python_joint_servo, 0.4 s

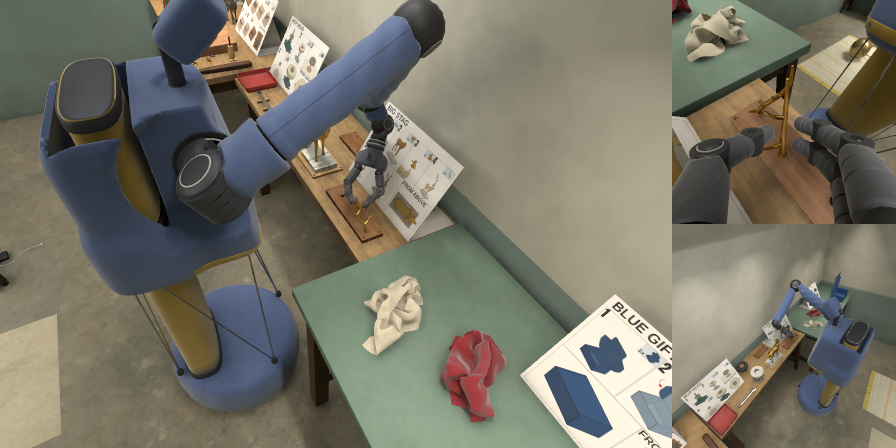R joints 120 -4 -137 109 -71 52 38, 519 -76 862, -50 -52 -69, -74 67 4, 24, tips 0 -24 176, 15 22 178, -15 22 178. Torso joints 581. Base. Camera 60 -950 1773, 27 63 -72, 93 -37 2
arm.servo_j([2.097, -0.064, -2.382, 1.906, -1.233, 0.912, 0.661])
arm.gripper.move(0.024)
arm.move_thumb(0.000, -0.024, 0.176)
arm.move_index(0.015, 0.022, 0.178)
arm.move_middle(-0.015, 0.022, 0.178)
torso.move(0.581)
base.move(0.000, 0.000, 0.000)

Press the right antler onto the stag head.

arm.servo_j([2.081, -0.053, -2.381, 1.924, -1.222, 0.882, 0.681])
arm.move_thumb(0.000, -0.024, 0.177)
